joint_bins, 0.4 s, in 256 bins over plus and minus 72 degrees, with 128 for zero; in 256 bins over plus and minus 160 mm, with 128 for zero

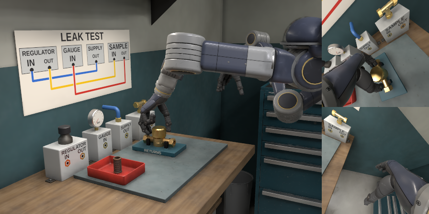R joints -48 61 43 96 -43 -98 -15, 549 -86 184, 0 0 -100, 100 0 0, 96, tips 15 -12 123, 21 106 124, 4 106 125, -13 107 122, -28 104 102. L joints 49 97 -102 83 76 -67 65, 566 289 89, -19 -9 -98, -88 -42 21, 62, tips 15 -8 124, 24 -85 126, 6 -85 125, -10 -40 66, -22 -40 59. Torso joints 575. Base. Camera -306 997 427, 75 -62 -22, -64 -77 -2

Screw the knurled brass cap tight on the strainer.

128 128 128 128 128 128 128 255 128 128 128 128 128 128 128 128 128 128 128 128 128 128 128 109 128 126 111 133 90 210 166 128 128 128 128 128 128 128 128 128 128 128 128 128 128 128 127 128 128 128
